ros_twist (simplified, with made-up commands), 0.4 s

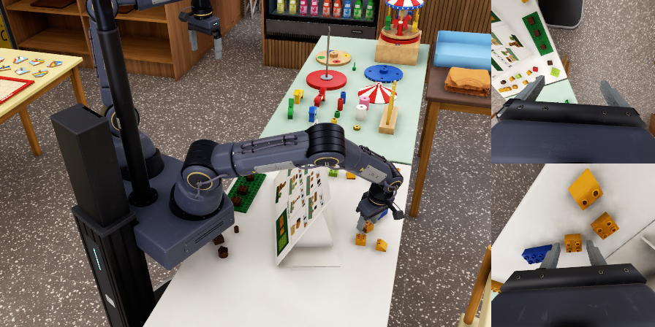R 460 -495 25, 5 22 -97, -98 22 1, 52. L 416 160 457, 0 0 -100, 0 100 0, 110. Base. Camera -621 -1061 1118, 57 58 -58, 69 -72 -5

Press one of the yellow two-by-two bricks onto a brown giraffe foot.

right_twist: {linear: {x: 0.000, y: 0.000, z: -0.009}, angular: {x: 0.00, y: 0.00, z: 0.00}}
right_gripper: {position: 0.023}
left_twist: {linear: {x: -0.001, y: 0.001, z: 0.000}, angular: {x: 0.00, y: 0.00, z: 0.00}}
left_gripper: {position: 0.110}
cmd_vel: {linear: {x: 0.000, y: 0.000}, angular: {z: 0.000}}
